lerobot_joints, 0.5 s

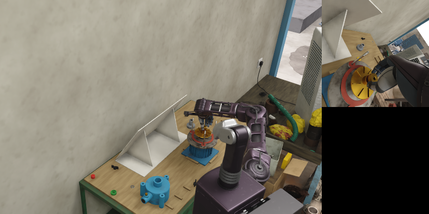R joints 107 53 -118 83 63 -78 83, 566 -397 191, -10 -9 -99, 62 -78 1, 21, tips 13 21 105, 18 54 105, 3 55 106, -11 49 102, -24 50 92. Torso joints 742. Base. Camera -449 673 1238, 66 -51 -54, -59 -81 5
{"j1.pos": 107.4, "j2.pos": 53.5, "j3.pos": -118.5, "j4.pos": 82.8, "j5.pos": 63.1, "j6.pos": -78.1, "j7.pos": 82.8, "grip.pos": 26, "thumb_x.pos": 13.4, "thumb_y.pos": 21.5, "thumb_z.pos": 104.6, "index_x.pos": 17.8, "index_y.pos": 54.5, "index_z.pos": 104.5, "middle_x.pos": 3.0, "middle_y.pos": 54.9, "middle_z.pos": 106.2, "ring_x.pos": -10.9, "ring_y.pos": 48.5, "ring_z.pos": 102.2, "little_x.pos": -23.6, "little_y.pos": 49.7, "little_z.pos": 91.9, "t1.pos": 741.7, "forward.pos": 0.0, "left.pos": 0.0, "turn_left.pos": 0.0}

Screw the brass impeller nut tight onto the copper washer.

{"j1.pos": 111.6, "j2.pos": 48.4, "j3.pos": -127.8, "j4.pos": 78.6, "j5.pos": 70.1, "j6.pos": -78.4, "j7.pos": 91.2, "grip.pos": 32, "thumb_x.pos": 13.2, "thumb_y.pos": 20.8, "thumb_z.pos": 103.6, "index_x.pos": 17.9, "index_y.pos": 57.8, "index_z.pos": 104.7, "middle_x.pos": 2.9, "middle_y.pos": 58.6, "middle_z.pos": 104.8, "ring_x.pos": -10.9, "ring_y.pos": 52.5, "ring_z.pos": 102.2, "little_x.pos": -23.6, "little_y.pos": 54.7, "little_z.pos": 91.9, "t1.pos": 741.9, "forward.pos": 0.0, "left.pos": -0.1, "turn_left.pos": 0.0}
